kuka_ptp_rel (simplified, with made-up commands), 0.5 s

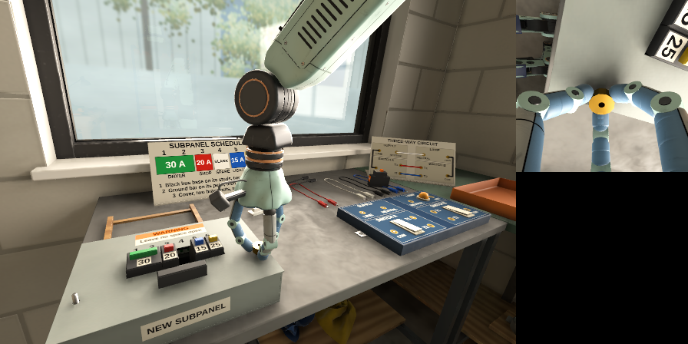R joints -17 4 122 -5 44 40, 342 108 79, 0 0 -100, 94 -34 0, 19, tips 0 -18 145, 15 8 145, -16 7 145. Torso joints 175. Base. Camera 59 332 330, 76 -57 -30, -59 -81 5

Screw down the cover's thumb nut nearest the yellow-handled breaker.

PTP_REL {A1 0.10, A2 0.05, A3 -0.24, A4 0.27, A5 0.44, A6 16.04}
GRIP(3.8)
SET_thumb({thumb_x 0.0, thumb_y 2.4, thumb_z -2.0})
SET_index({index_x -2.2, index_y -1.7, index_z -2.0})
SET_middle({middle_x 2.8, middle_y -1.3, middle_z -3.0})
